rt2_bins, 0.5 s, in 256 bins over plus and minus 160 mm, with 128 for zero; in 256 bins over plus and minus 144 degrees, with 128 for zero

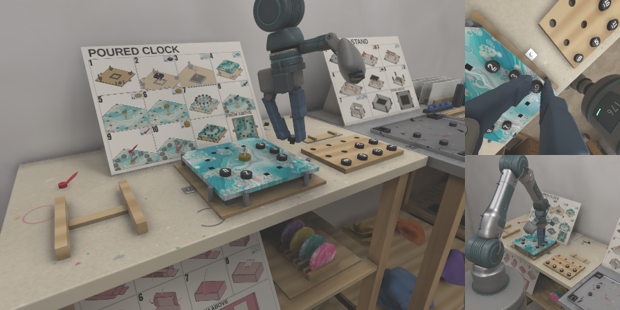R 507 -46 74, -21 -4 -98, -97 -10 21, 20. Base. Camera 253 497 280, 57 -72 -39, -79 -62 -2

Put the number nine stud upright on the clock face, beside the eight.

0 183 214 130 128 128 160 255 128 128 128
